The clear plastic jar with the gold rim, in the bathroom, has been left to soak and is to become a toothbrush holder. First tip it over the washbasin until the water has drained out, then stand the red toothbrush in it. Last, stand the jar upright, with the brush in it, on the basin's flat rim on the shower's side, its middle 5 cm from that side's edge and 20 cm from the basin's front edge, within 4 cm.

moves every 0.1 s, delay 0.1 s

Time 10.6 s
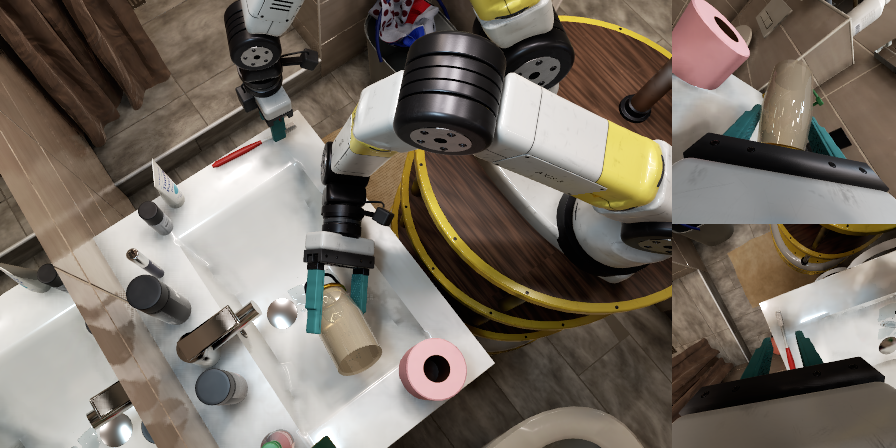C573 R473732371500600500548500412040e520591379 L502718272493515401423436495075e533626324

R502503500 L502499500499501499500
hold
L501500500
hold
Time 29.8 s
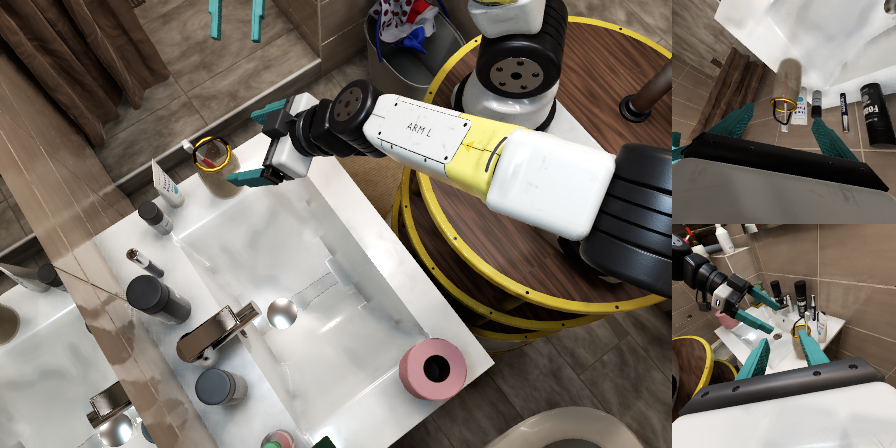C573 R464681381493543410400500508051e521594400 L467696342433572520471500404100e566596280

done
